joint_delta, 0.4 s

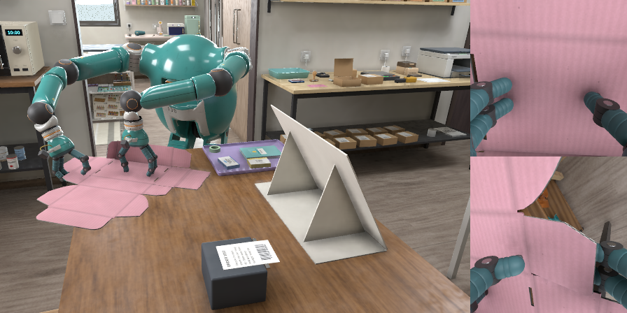R joints 103 53 -87 54 -55 64 -73, 661 -180 5, 3 45 -89, -5 -89 -45, 42, tips 0 -30 129, 12 29 131, -12 29 131. L joints 111 29 -81 65 -91 82 -32, 582 -5 19, 1 1 -100, -5 -100 -1, 72, tips 0 45 145, 12 -45 147, -12 -44 147. Torso joints 372. Base. Camera 1648 544 545, -91 -18 -38, -20 98 2

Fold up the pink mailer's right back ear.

R600466431523456532612499t500500500i500500500m500500500 L493491493489494493497503t500504500i500500501m500501501 T498 B500500500
